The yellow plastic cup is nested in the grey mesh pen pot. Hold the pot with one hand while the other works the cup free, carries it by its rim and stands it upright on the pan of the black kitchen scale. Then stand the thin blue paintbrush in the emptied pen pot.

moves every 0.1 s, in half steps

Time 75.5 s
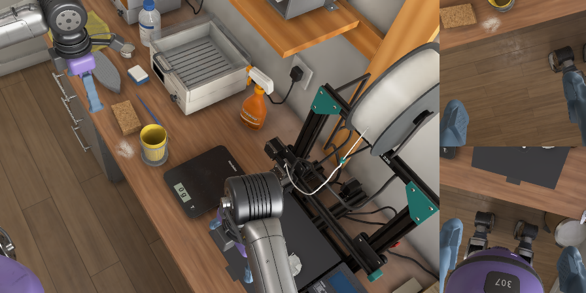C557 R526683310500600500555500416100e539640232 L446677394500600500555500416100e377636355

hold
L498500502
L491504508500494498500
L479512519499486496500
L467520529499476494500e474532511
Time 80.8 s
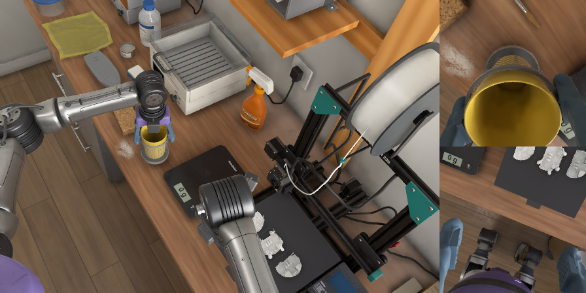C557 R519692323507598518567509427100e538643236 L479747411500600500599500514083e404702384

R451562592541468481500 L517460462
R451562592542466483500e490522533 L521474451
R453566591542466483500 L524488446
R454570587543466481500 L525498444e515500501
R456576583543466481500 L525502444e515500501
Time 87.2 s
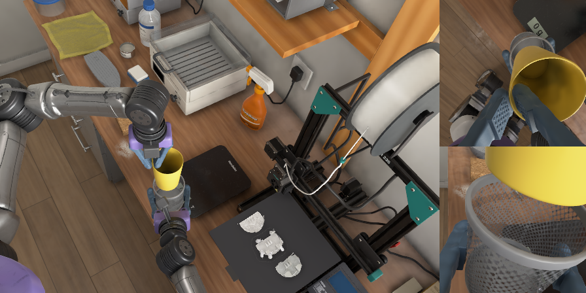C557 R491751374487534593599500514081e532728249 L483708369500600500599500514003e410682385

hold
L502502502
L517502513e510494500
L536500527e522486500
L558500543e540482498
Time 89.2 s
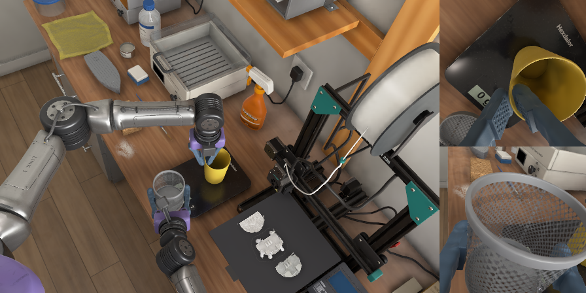C557 R491751374487535593599500514081e532728249 L515744394502600500599498514003e435692383

hold
hold
L498500500500500500520
hold
hold
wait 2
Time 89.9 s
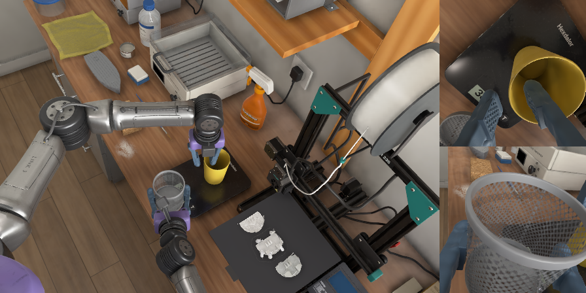C557 R491751374486535593599500514081e532728249 L515744393502600500599498514026e434692383

hold
L500486500
L500464500
L497438496500500502540
L492414491500500502540
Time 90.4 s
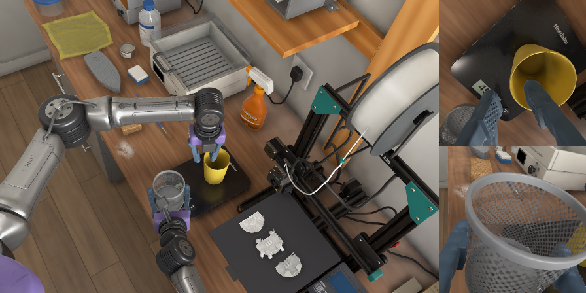C557 R491751374486535593599500514081e532728249 L515737393502600500599498514026e435690383

L474424473500500502540e480468504
L446462446498500502540e447484511
L428490429498500502540e429494512
L423500424498500500534
L431508430
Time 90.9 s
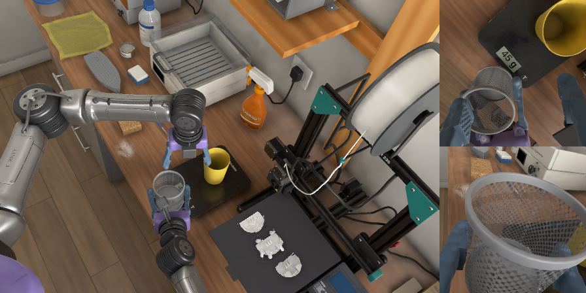C557 R491751374486535593599500514081e532728249 L500726379501600500599499514100e421685385

L443522442498500502500
L464538462
L484552481
L494554493
L498548498
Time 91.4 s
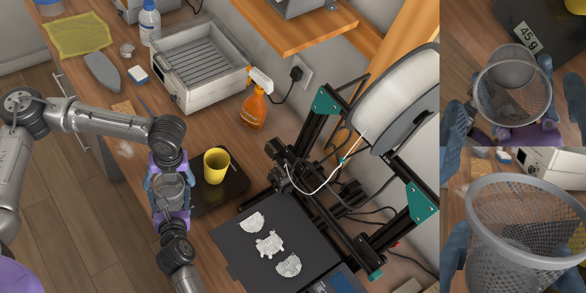C557 R491751374486535593599500514081e532728249 L492737370500600500599500514100e413690385

L500534500
hold
hold
L500500500500500500475
hold
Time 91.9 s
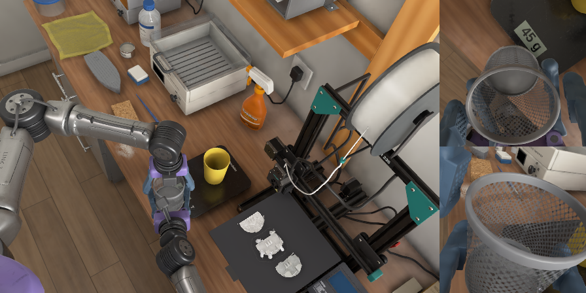C557 R491751374486535593599500514081e532728249 L492741370500600500599500514097e413691385

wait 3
L500500500500500500492
hold
hold
R500500500500500500519
hold
hold
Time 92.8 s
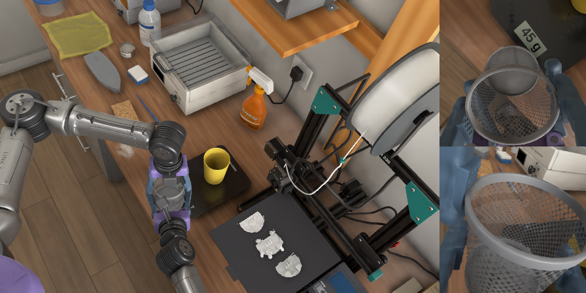C557 R491751374486535593599500514099e532728249 L492741370500600500599500514083e413691385

hold
hold
hold
R502494487 L498498511
R504486469 L496498529
R507478454 L491498555
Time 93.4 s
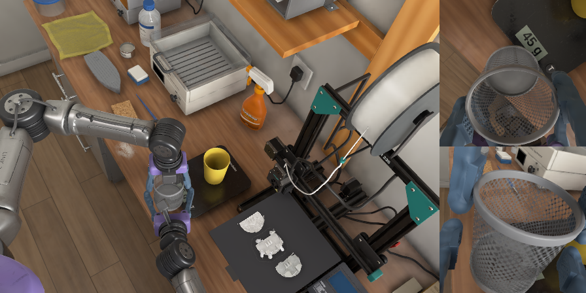C557 R492750370487535593599500514100e534728247 L491741373500600500599500514083e412691385

R509472443 L487498578
R508470439 L479498590
R508470439e531508453 L472496593e475492499
R508470439e529506453 L468496592e475490499
R510472437e532498455 L463494591
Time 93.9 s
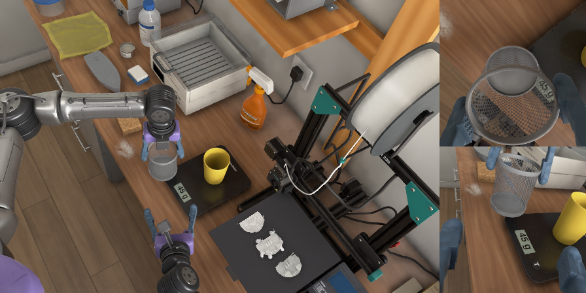C557 R494742354487535593599500514100e544729235 L485741397500600499599500514083e406690385

R510472439e534494454 L464504585
R508470439e530492457 L468522574
R507472443e527492460 L476540552
R507478452e521492465 L488550523
R504484469e514494477 L499546504
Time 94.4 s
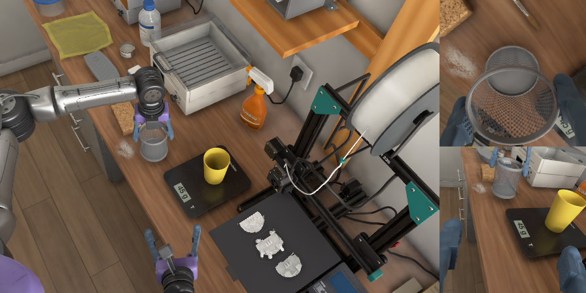C557 R496735338487535593599500514100e551727223 L478748413500600499599500514083e403692385

R502492487e506496491 L502534498
Re502498498 L500520498
hold
L500502500
hold
hold
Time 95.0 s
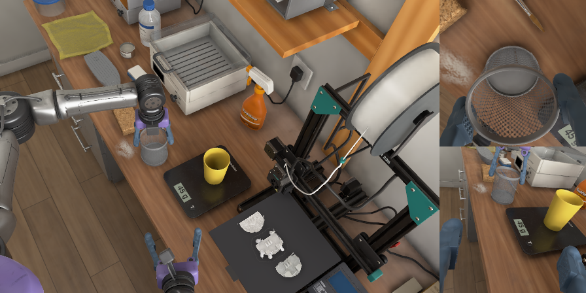C557 R497734336487535593599500514100e552727222 L478753413500600500599500514083e403693385

L500502500500500500517
R500500500
hold
hold
L500488500
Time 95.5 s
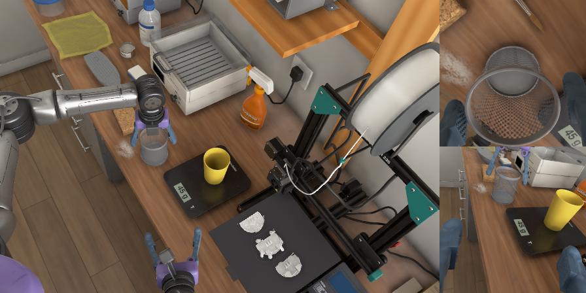C557 R497734337486535593599500514100e552727222 L478753413500600500599500514100e403693385

L500468500
L500446508498494498460
L499430527495486497460
L498438551493478497460
L499468578491474498460
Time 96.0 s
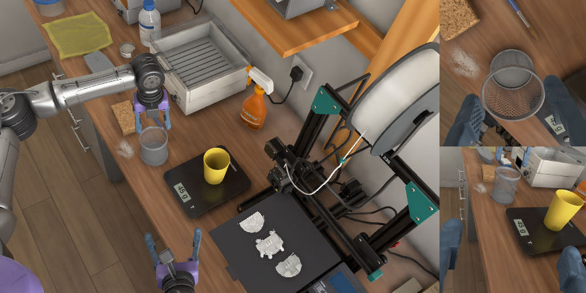C557 R497734336487534593599500514100e552727222 L478739419502600497597498523060e405690385

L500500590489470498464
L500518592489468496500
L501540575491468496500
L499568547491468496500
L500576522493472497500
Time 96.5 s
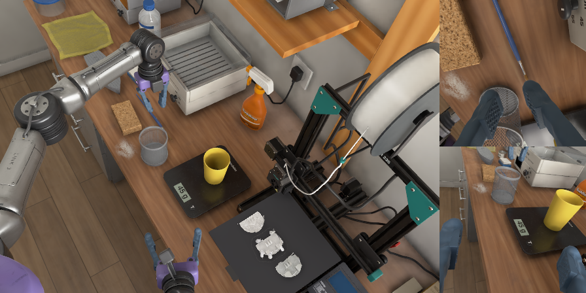C557 R497734336487535593599500514100e552727222 L478747439508599487586500551024e422693385

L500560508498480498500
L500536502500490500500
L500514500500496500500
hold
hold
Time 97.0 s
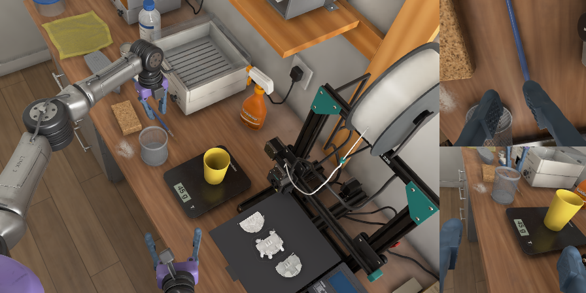C557 R497734337486535593599500514100e552727222 L478755440510598486581500559024e424697384

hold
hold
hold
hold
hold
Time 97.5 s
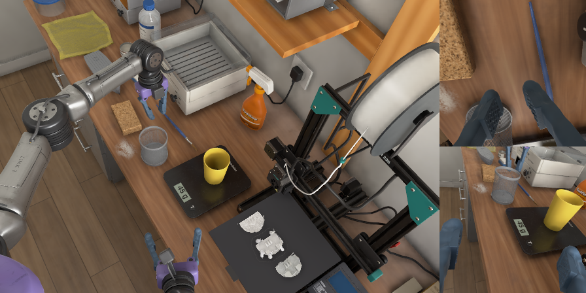C557 R497734337486535593599500514100e552727222 L478755440510598486581500559024e424697384

L517492494502500502500
L536484487505498503500e512484500
L556488476507496505500
L566498472507496507500
L557510478507498505500
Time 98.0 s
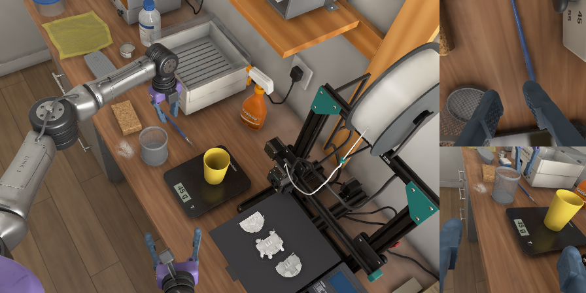C557 R496734336486535593599500514100e552727222 L489753436507599491579500561024e429695384

L538514486505498503500
L519510492
hold
hold
hold
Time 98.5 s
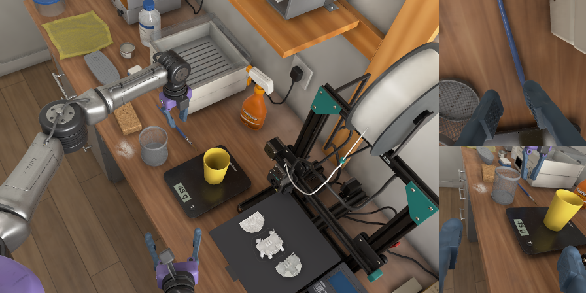C557 R497734336487535593599500514100e552727222 L494755434506600493579500562024e433696383

L511516494500500500496
L522532487500498500500
L529540484
L527540484500498500500
L522536487
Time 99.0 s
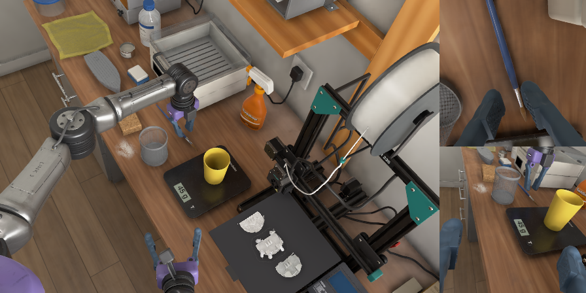C557 R497734337486535593599500514100e552727222 L500764430506600493578500563020e437699381

L513530493
L504524497
L502524498
L502522500
L502520500
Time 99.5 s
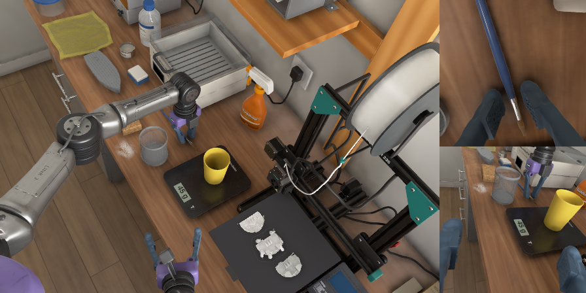C557 R497734337486535593599500514100e552727222 L501771430506600493578500563020e440703380

L500512500
L500508500500500500490
L500508500500500500490
L500508500500500500490
L500506500500500500490
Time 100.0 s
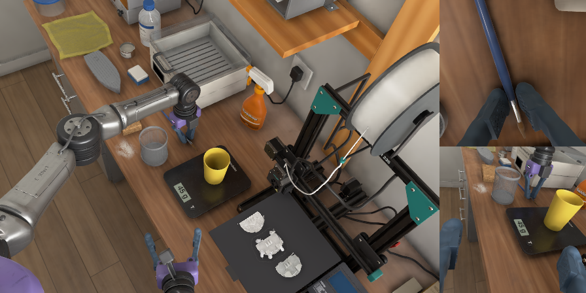C557 R497734336487534593599500514100e552727222 L501771430506600493578500563007e440703380

hold
L500506500
hold
hold
L500486500
L500462500500498498500
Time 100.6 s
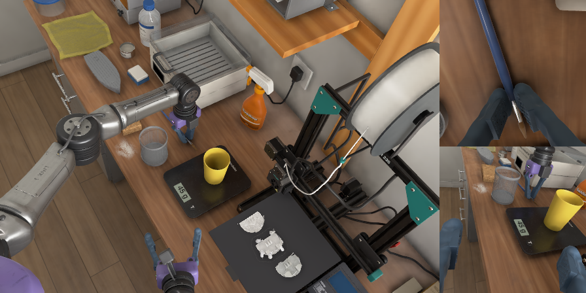C557 R497734337486535593599500514100e552727222 L501770429506600493578500563006e440703380

L499438496494492489500
L500424492489486478500e445472519
L502416491486480470500e432472518
L502412491483476467500e431482514
L502410491481474465500e433488510
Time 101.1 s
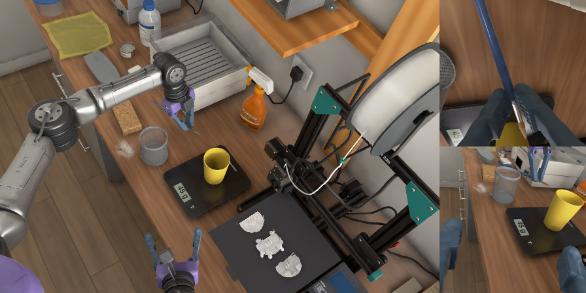C557 R497734336486535593599500514100e552727222 L502750428528595486567491574006e425697384

L502410491481476465500e434486505
L502408491483476465500
L502408489483476465500
L502410487483474465500
L499416484483474465500
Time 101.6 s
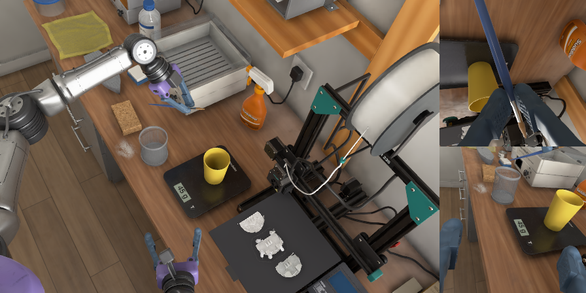C557 R497734337486535593599500514100e552727222 L502724425561578483542486589006e407694385

L496426472483476465500
L494436462483476465500
L490448451483476465500
L486460444483478467500
L488474451487484474500
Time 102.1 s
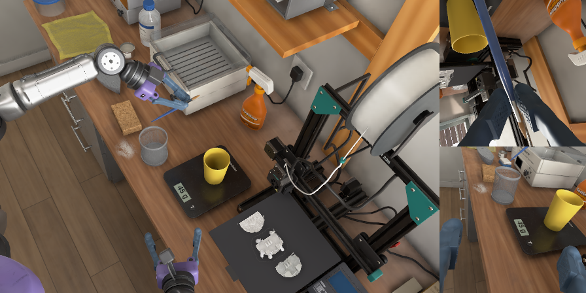C557 R497734337486535593599500514100e552727222 L500708414585551490516492598006e384693380

L490486463492490483500
L496494480496496491500
hold
hold
hold
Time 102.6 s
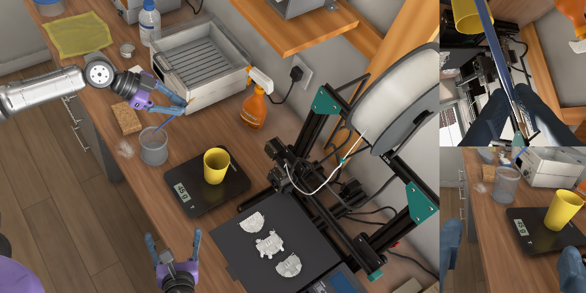C557 R497734337486535593599500514100e552727222 L499706409590543492511495599006e378691377

L500500500
L498512500
L494532501
L488552502
L486566503
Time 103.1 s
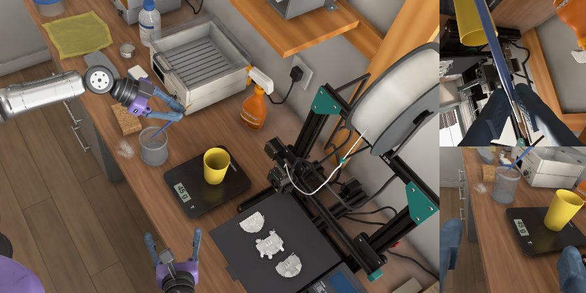C557 R497734336486535593599500514100e552727222 L497714409590543492511494599006e377691377

L486574503
L487576505
L487566505
L488552502
L492538502
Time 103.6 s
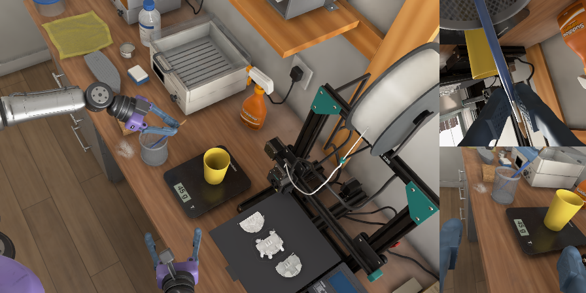C557 R497734337486535593599500514100e552727222 L494731410590543492511494599006e375692376

L494528501
L496518501500498500538
L498508500
hold
hold
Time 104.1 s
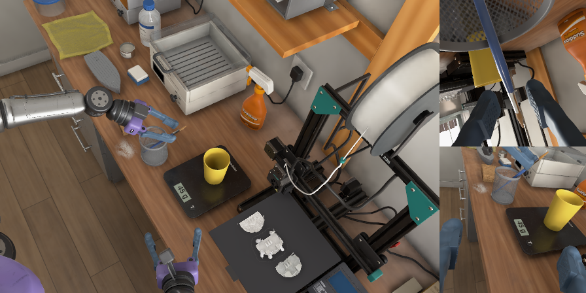C557 R497734337486535593599500514100e552727222 L493735410590543493510494599042e375693376

hold
hold
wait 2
L486488501
L472472502
L459458500
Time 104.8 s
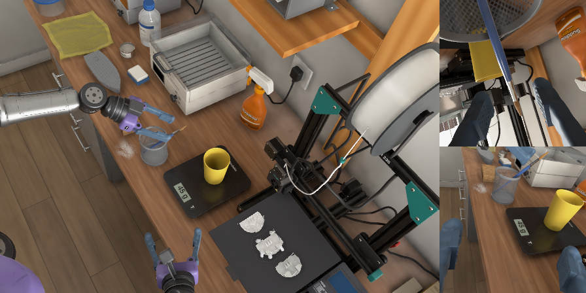C557 R497734337486535593599500514100e552727222 L489731410590543493510494599044e373691375

L454450497500502500540
L455444491500502500540
L460442484500500500540
L465442479500500500540
L469442478500500500524e468484474
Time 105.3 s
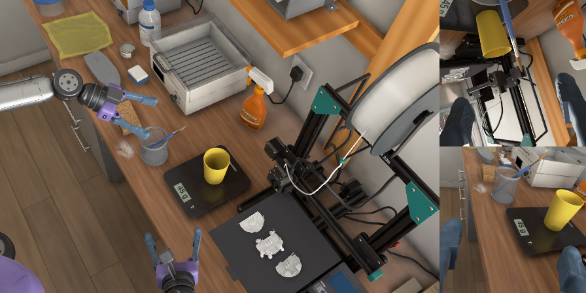C557 R497734336486534593599500514100e552727222 L478715406590544493510494599096e363682367

L474454481e475492479
L483468487e482488483
L493486493e492490491
L498496498e498502498
Le500500500
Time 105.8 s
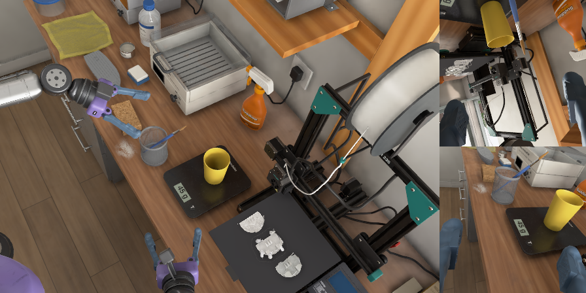C557 R497733337486534593599500514100e552727222 L475709404590543493511494599100e358681363

hold
hold
hold
hold
hold
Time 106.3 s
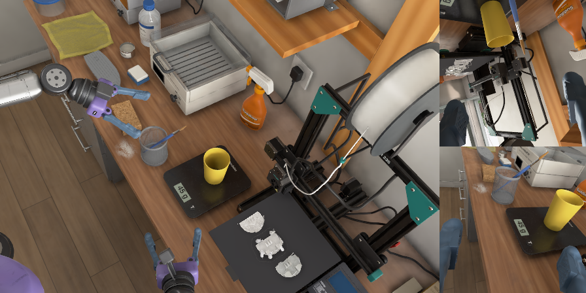C557 R497734336486535593599500514100e552727222 L475709404590543493511494599100e358680364

hold
hold
hold
hold
hold
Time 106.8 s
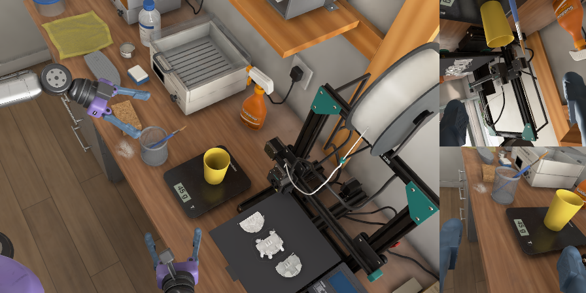C557 R497734337486535593599500514100e552727222 L475709404590543493511494599100e358680364

done
